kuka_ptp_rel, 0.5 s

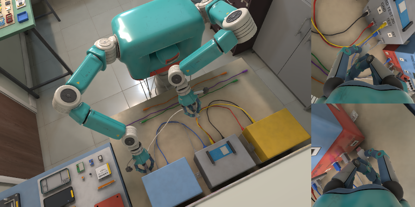R joints 97 64 -116 103 56 -37 -102, 576 -305 38, 57 2 -82, -82 -6 -57, 0, tips 0 24 80, 13 0 122, 0 -5 97, -12 0 122. L joints 121 22 -100 102 83 -77 -57, 450 0 155, 55 17 -82, 78 23 57, 0, tips 0 -24 80, 13 0 123, 0 5 97, -12 0 123. Torso joints 423. Base. Camera 774 -205 1021, -46 6 -89, 36 92 -13

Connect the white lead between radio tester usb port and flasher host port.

R: PTP_REL {A1 -0.10, A2 -1.84, A3 -0.11, A4 -3.58, A5 2.60, A6 1.27, A7 -2.39}
L: PTP_REL {A1 -3.83, A2 -8.16, A3 1.33, A4 -8.93, A5 -2.88, A6 -0.66, A7 -1.76}
